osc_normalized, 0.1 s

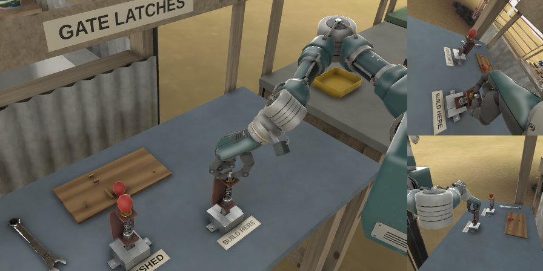R 415 31 150, 0 1 -100, 83 55 1, 6, tips 13 32 107, 20 61 109, 7 45 63, -10 43 56, -22 42 51. Base. Camera 102 683 837, 41 -68 -61, -84 -55 5

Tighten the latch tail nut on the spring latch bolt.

[0.009, -0.006, -0.005, -0.001, -0.001, -0.028, 1.00, -0.031, -0.056, 0.038, -0.013, 0.056, 0.044, 0.000, 0.000, 0.000, 0.000, 0.000, 0.000, 0.000, 0.000, 0.000, 0.000, 0.000, 0.000]
